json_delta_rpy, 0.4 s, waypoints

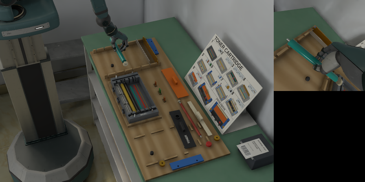R 42 501 100, 0 -18 -98, -1 98 -18, 18, tips 15 31 124, 24 63 125, 6 63 125. Base. Camera 1593 41 1386, -66 24 -71, 35 94 0

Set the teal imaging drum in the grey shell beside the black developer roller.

{"arm": {"position": {"x": -0.9, "y": -7.0, "z": 4.2}, "rotation": {"roll": -2.2, "pitch": 0.1, "yaw": 0.0}, "grip": 0.03, "thumb": {"thumb_x": 2.5, "thumb_y": 23.8, "thumb_z": -8.8}, "index": {"index_x": -1.9, "index_y": -12.5, "index_z": -4.1}, "middle": {"middle_x": -1.1, "middle_y": -10.0, "middle_z": -4.4}}, "base": {"forward": -0.2, "left": 0.0, "turn_left": 0.0}}
